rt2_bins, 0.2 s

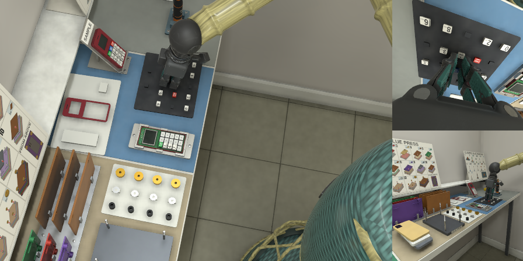R 731 -12 833, 14 10 -99, -60 80 0, 13. Base. Camera 158 548 2245, 26 -32 -91, -70 -71 5

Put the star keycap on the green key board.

0 125 130 133 130 127 128 239 128 128 128
